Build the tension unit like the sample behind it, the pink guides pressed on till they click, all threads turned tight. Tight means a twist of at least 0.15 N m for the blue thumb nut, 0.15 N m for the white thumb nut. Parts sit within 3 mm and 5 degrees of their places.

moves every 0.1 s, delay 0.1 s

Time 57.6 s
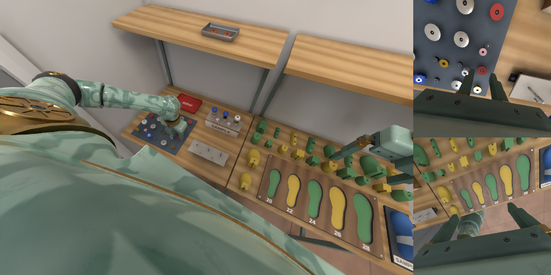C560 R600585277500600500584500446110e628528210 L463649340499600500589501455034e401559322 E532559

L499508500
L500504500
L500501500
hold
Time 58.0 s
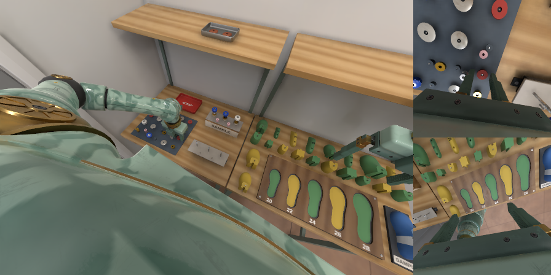C560 R600585277500600500584500446110e628528210 L463652340500600500589501455034e403561322 E532559

L500500500500500500483
hold
hold
hold
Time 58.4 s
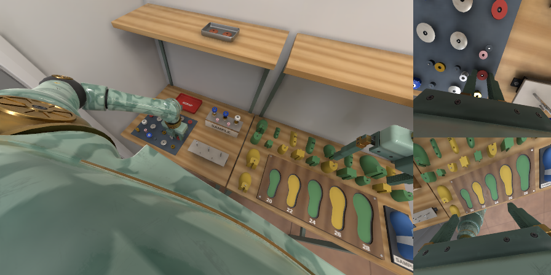C560 R600585277500600500584500446110e628528210 L463653340500600500589501455023e403562322 E532559

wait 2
L500490499500500500490
L501479498
L506467496
L514462492
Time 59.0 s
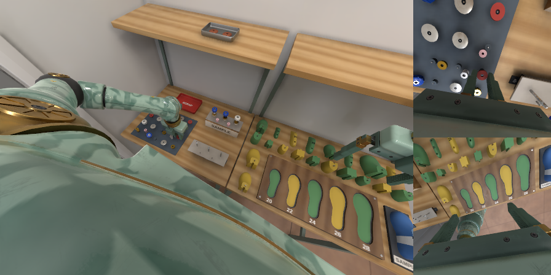C560 R600585277500600500584500446110e628528210 L463647340500600501589501455023e401558322 E532559

L528466485500500500500
L539476479e521507513
L545486475e532515516
L547492474
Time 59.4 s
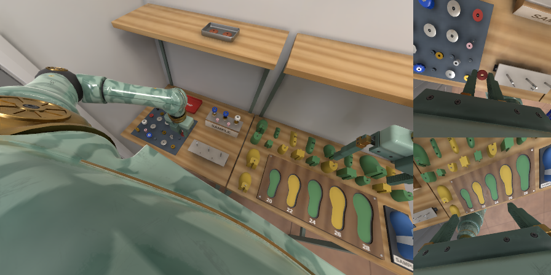C560 R600585277500600500584500446110e628529210 L476634333500600501590501455023e408560327 E532559

L548495473
L548496474
L548497474
L547497475
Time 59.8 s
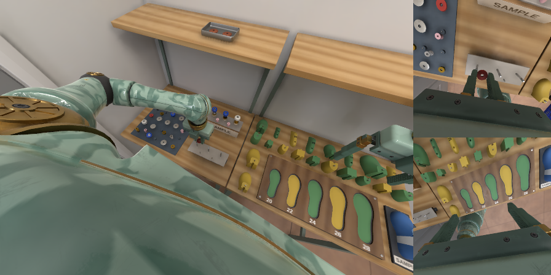C560 R599584276500600500584500446110e628528210 L496632322499600501589501455023e427568331 E532559

L542498477
L535499481
L524502486
L515503491
